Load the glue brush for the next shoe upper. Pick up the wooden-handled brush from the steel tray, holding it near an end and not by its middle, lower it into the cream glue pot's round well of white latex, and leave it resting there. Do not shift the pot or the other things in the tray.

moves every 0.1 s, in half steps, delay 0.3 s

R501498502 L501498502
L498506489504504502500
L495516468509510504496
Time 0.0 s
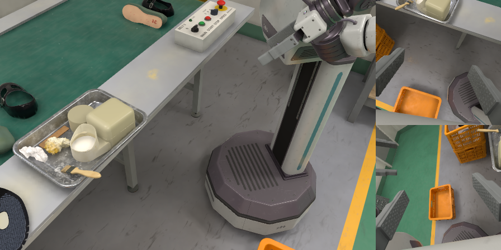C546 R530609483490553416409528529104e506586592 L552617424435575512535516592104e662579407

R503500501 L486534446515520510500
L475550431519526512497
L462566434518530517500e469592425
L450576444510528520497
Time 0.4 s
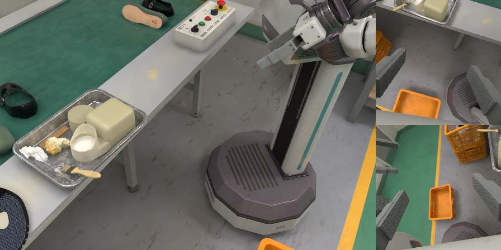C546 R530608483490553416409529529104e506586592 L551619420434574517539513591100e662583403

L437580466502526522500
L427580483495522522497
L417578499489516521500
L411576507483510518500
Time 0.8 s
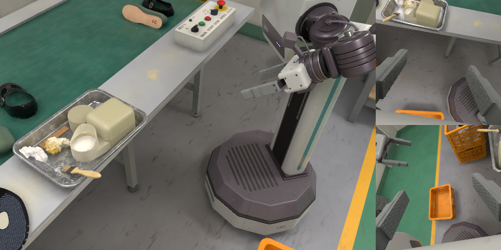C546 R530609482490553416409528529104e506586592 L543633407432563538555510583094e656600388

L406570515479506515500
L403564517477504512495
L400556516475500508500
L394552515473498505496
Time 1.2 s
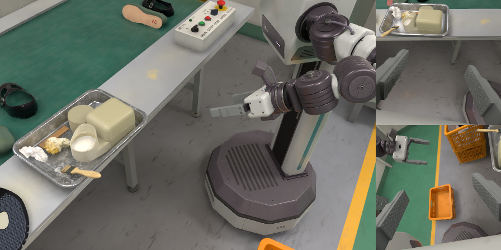C546 R530609483490553416409528529104e506586593 L527648407429557541562523575091e644609378

L391546510472496500500
L389542506473494498500
L389536497474492495500e336564508
L388530493473490491495e339542520
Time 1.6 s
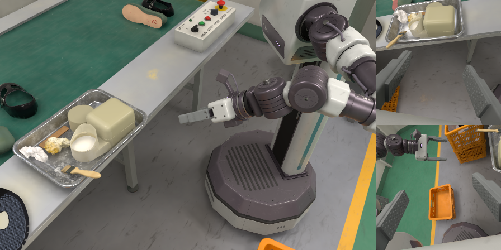C546 R530609483490553416409528529104e507586592 L507660410427560533562538569083e621622369

L388526486474490488500e342516533
L388522481476490484496e353486540
L390516473477490481500e367454543
L392510465478488478500e374432551
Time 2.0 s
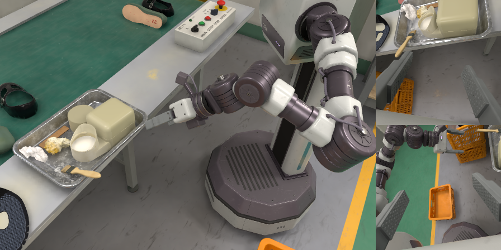C546 R530609483490553416409528529104e507586592 L485668409429568519561546565078e590636369

Re500508500 L398510459479488477500e378430562
L398502454482488478496e381426577
L413500457484490482500e394438580
L432494462488492484500
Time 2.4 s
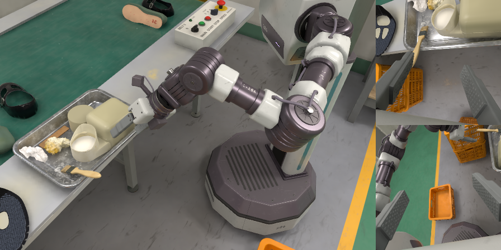C546 R530609483490553416409528529104e507586592 L463672403438579504564547561074e564630377

L458494474491494489500
hold
hold
L503498498501498502500
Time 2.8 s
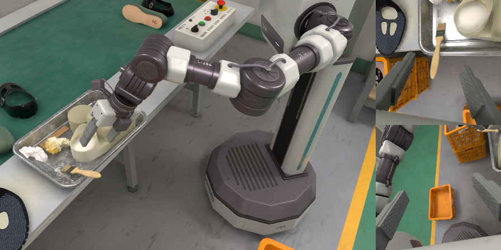C546 R530609483490553416409529529104e507585592 L447673396449586494567544560070e544617392

hold
hold
hold
hold
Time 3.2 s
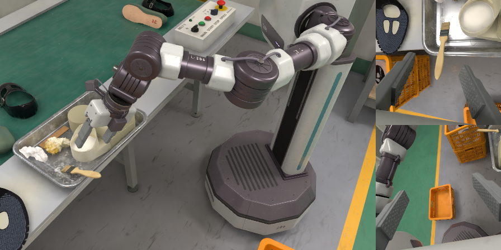C546 R530608483490553416409528529104e507585593 L446672394450586493567544561070e541616395

L505496504
hold
hold
hold
L500520493500500500493
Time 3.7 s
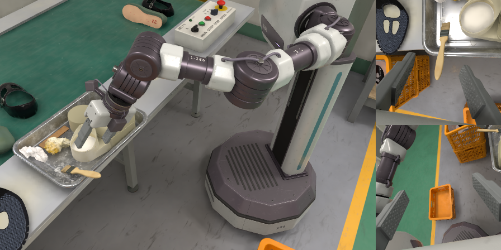C546 R530609483490553416409529529104e507586593 L446672395450586493566544561070e541616395

L497548483500500500481
L496578470
L490588464499500503474
L492584467
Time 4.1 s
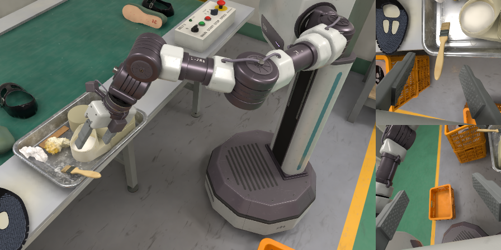C546 R530608483490553416409529529104e507586593 L446675394450586493566544561070e541616395

L493570474501500502475
L497546483
L499526491
L502510496498500501500
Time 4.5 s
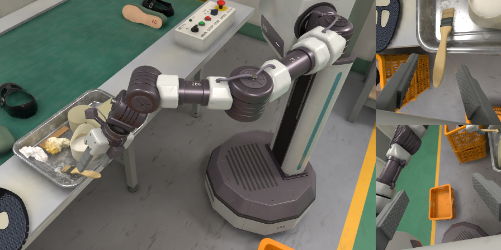C546 R530609483490553416409529529104e507586593 L444691387450586493566544561056e541625395

hold
hold
L503498501500500500460
L502498503500500500460
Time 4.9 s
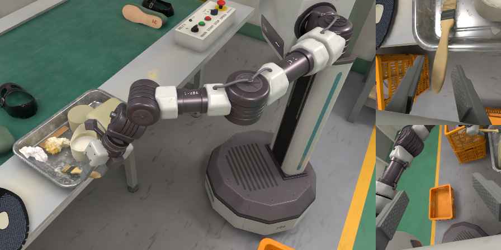C546 R530609483490553416409529529104e507586593 L443697385449586493566544561043e540629396

L502498503500500500460
hold
hold
hold
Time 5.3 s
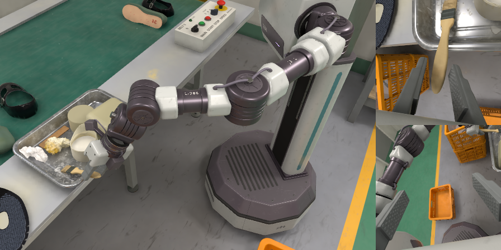C546 R530609483490553416409529529104e507586593 L443697385449586493566544561030e540629396

hold
hold
hold
hold
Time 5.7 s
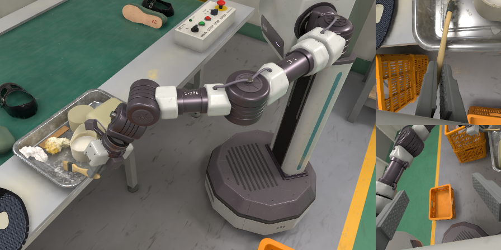C546 R530609483490553416409529529104e507586593 L443697385449586493566544561007e540629396

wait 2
L503472501496504500500
L500444500492508498500
L497410502487514498500
L500396507484518496500
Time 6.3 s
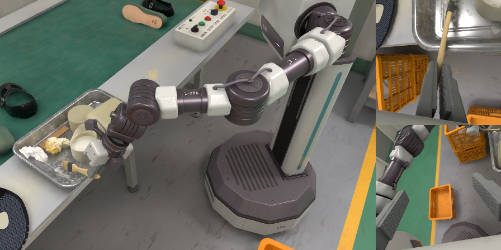C546 R530609483490553416409529529104e507586593 L443697385449586493566544561006e540629396

L505402516478522495500
L512420523474526492500
L516444530473528493500
L518456534473530493500
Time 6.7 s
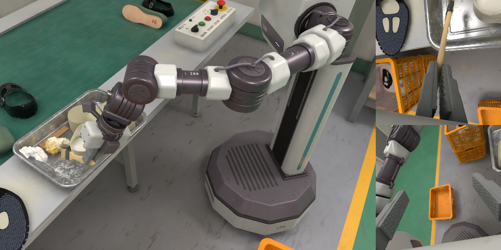C546 R530609483490553416409529529104e507586593 L443680386450586490572548549006e539620397

L521470534474528495500e503472501
L519476531476524496500e507464503
L516484526481518495500
L512486521486514497500
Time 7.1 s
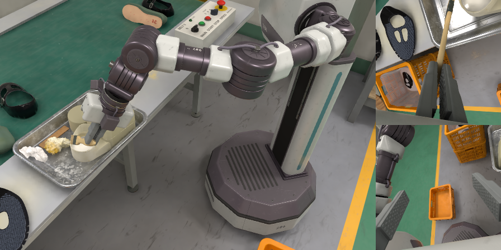C546 R530609483490553416409529529104e507586593 L445669391451586483582551525006e539611398

L507492512493508497500
L505498504
hold
hold
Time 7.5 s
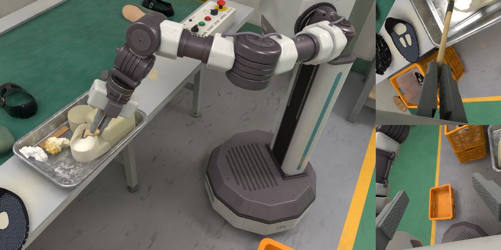C546 R530609483490553416409529529104e507586593 L448666396451585479585551509006e541605398

hold
L497516511496500498500
L494536520492500495500
L486554527491500494500
L484558528492500495500
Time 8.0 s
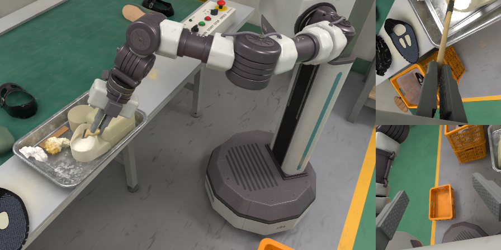C546 R530609483490553416409529529104e507586593 L448666396452585479586551508006e541605398

L486552523
L491544517497500499500
L496528509
L498518508
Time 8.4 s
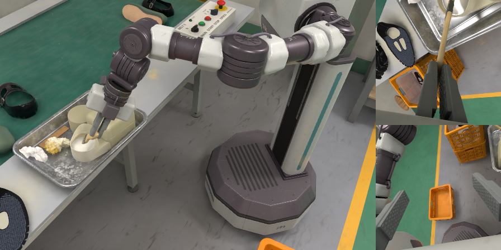C546 R530609483490553416409529529104e507586593 L445675400455586475588548506006e535609403

L500506504
hold
hold
hold
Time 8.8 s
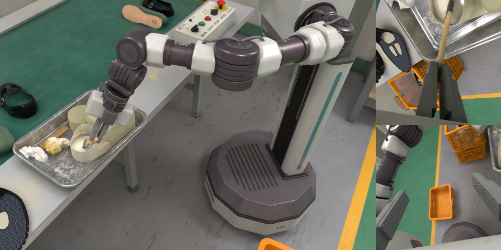C546 R530609483490553416409529529104e507586593 L443682402455585474588548505006e533613405

hold
hold
hold
L502498499
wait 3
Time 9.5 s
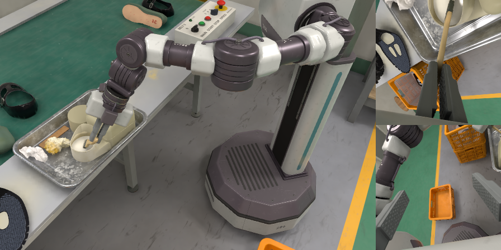C546 R530609483490553416409529529104e507586593 L443683403455585474588548505006e533613406

L504498502500500500525
hold
L503498501
hold
